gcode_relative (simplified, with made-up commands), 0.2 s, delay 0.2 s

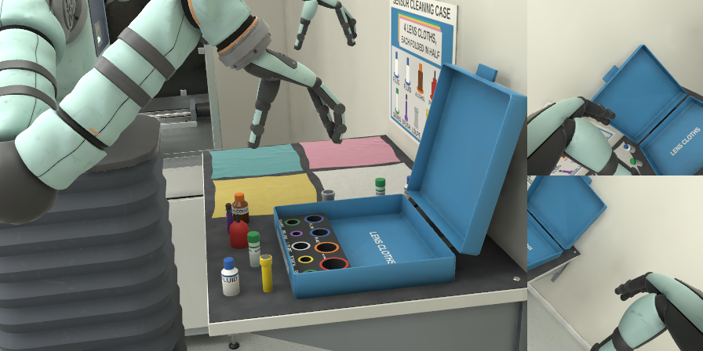R 338 -442 369, 0 0 -100, 100 1 0, 81, tips 13 -10 103, 18 89 104, 3 89 105. L 469 -13 412, 0 0 -100, -100 1 0, 81, tips 13 10 103, 18 -89 104, 3 -89 105. Base. Camera 224 -1177 591, 9 94 -34, 99 -12 -7

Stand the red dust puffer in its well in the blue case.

T1 G91 G1 X4.4 Y28.0 Z-24.5 A0.0 B0.1 C1.9 S80.6
T1 M100 (thumb) -0.9 1.8 0.1
T1 M100 (index) 0.0 -1.2 1.2
T1 M100 (middle) 0.0 -1.1 0.0
T2 G91 G1 X1.7 Y14.2 Z-14.4 A-0.2 B-0.4 C-4.1 S76.9
T2 M100 (thumb) 0.2 -2.0 -0.2
T2 M100 (index) 0.0 2.7 -0.4
T2 M100 (middle) 0.0 2.2 0.0
